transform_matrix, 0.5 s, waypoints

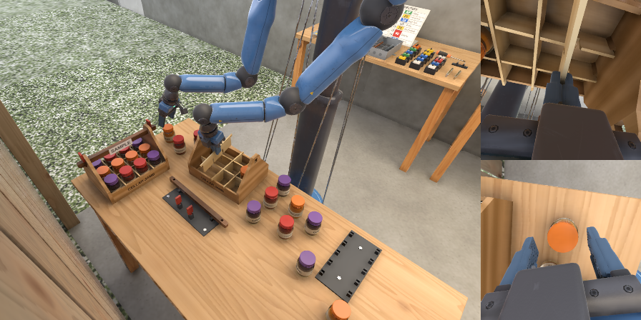R 428 -485 950, 11 -32 -94, -95 -32 0, 68. L 410 -151 954, -26 -3 -96, 17 -99 -1, 4. Base. Camera 996 540 1759, -53 -50 -69, -69 72 1
right matrix: 0.300 -0.947 0.110 0.428 -0.891 -0.320 -0.321 -0.485 0.339 -0.002 -0.941 0.950; gripper: 0.068
left matrix: 0.950 0.165 -0.264 0.410 0.162 -0.986 -0.034 -0.151 -0.266 -0.011 -0.964 0.954; gripper: 0.004
base: 0.000 0.000 0.000

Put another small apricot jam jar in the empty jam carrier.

right matrix: 0.300 -0.947 0.110 0.428 -0.892 -0.320 -0.321 -0.484 0.339 -0.002 -0.941 0.950
left matrix: 0.957 0.101 -0.272 0.398 0.097 -0.995 -0.029 -0.172 -0.273 0.001 -0.962 0.947; gripper: 0.000
